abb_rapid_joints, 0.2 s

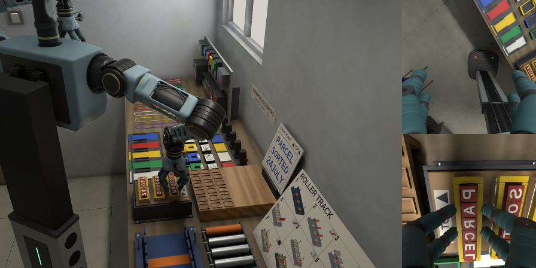R joints 0 77 -53 123 -133 57 106, 242 -302 36, -3 4 -100, -58 81 5, 31, tips 19 -23 130, 19 24 131, -19 24 131, -19 -23 130. L joints 138 61 -110 123 -58 97 -30, 350 214 462, 0 0 -100, 0 -100 0, 112, tips 19 66 131, 19 -66 131, -19 -66 131, -19 66 131. Torso joints 888. Base. Camera -768 -871 911, 79 36 -49, 42 -91 2
T_ROB_R: MoveAbsJ [0.3,77.4,-53.3,123.4,-132.6,57.3,106.4], vmax, fine, tool0;
T_ROB_R: g_MoveTo 31.0;
T_ROB_R: Set_thumb [18.7,-23.4,130.0];
T_ROB_R: Set_index [18.6,23.8,130.5];
T_ROB_R: Set_middle [-18.6,24.2,130.6];
T_ROB_R: Set_ring [-18.6,-23.1,130.2];
T_ROB_L: MoveAbsJ [138.5,60.6,-109.6,122.9,-58.2,97.4,-29.5], vmax, fine, tool0;
T_ROB_L: g_MoveTo 111.7;
T_ROB_L: Set_thumb [18.6,66.1,131.0];
T_ROB_L: Set_index [18.6,-66.1,131.0];
T_ROB_L: Set_middle [-18.6,-66.1,131.0];
T_ROB_L: Set_ring [-18.6,66.1,131.0];
Set_torso [888.1];
Set_base [0.0,0.0,0.0];

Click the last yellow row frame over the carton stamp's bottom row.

T_ROB_R: MoveAbsJ [0.2,75.6,-53.8,120.9,-132.7,56.5,105.1], vmax, fine, tool0;
T_ROB_R: g_MoveTo 16.0;
T_ROB_R: Set_thumb [18.7,-12.5,127.2];
T_ROB_R: Set_index [18.6,4.8,123.5];
T_ROB_R: Set_middle [-18.6,5.2,124.6];
T_ROB_R: Set_ring [-18.6,-5.1,124.2];
T_ROB_L: MoveAbsJ [138.4,60.2,-109.6,122.6,-58.1,97.4,-29.6], vmax, fine, tool0;
Set_torso [887.3];
